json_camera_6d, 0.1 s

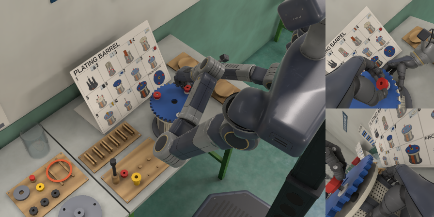R 56 -24 1608, -25 84 -49, -97 -21 14, 87, tips 15 -8 124, 21 94 126, 4 94 126, -12 94 122, -28 91 108. L 96 -82 1526, -1 60 80, 67 60 -44, 21, tips 15 -28 124, 24 -64 126, 7 -64 125, -10 -42 56, -22 -42 51. Base. Camera 1331, 2 -62 -78
{"right": {"position": [0.056, -0.024, 1.608], "rotation": [-0.015, -0.507, -0.862, -0.967, -0.211, 0.142], "gripper": 0.087, "thumb": [0.015, -0.008, 0.124], "index": [0.021, 0.094, 0.126], "middle": [0.004, 0.094, 0.126], "ring": [-0.012, 0.094, 0.122], "little": [-0.028, 0.091, 0.108]}, "left": {"position": [0.096, -0.082, 1.526], "rotation": [0.741, -0.531, 0.410, 0.671, 0.595, -0.442], "gripper": 0.021, "thumb": [0.015, -0.028, 0.124], "index": [0.024, -0.064, 0.126], "middle": [0.007, -0.064, 0.125], "ring": [-0.010, -0.042, 0.056], "little": [-0.022, -0.042, 0.051]}, "base": [0.000, 0.000, 0.000]}

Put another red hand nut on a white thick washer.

{"right": {"position": [0.056, -0.025, 1.608], "rotation": [-0.017, -0.507, -0.862, -0.967, -0.209, 0.142], "gripper": 0.072, "thumb": [0.016, 0.021, 0.127], "index": [0.020, 0.076, 0.126], "middle": [0.004, 0.087, 0.125], "ring": [-0.012, 0.090, 0.122], "little": [-0.028, 0.092, 0.109]}, "left": {"position": [0.096, -0.080, 1.529], "rotation": [0.764, -0.503, 0.404, 0.645, 0.614, -0.455], "gripper": 0.006, "thumb": [0.018, -0.054, 0.115], "index": [0.021, -0.049, 0.120], "middle": [0.006, -0.052, 0.120], "ring": [-0.010, -0.043, 0.055], "little": [-0.022, -0.042, 0.051]}, "base": [0.000, 0.000, 0.000]}
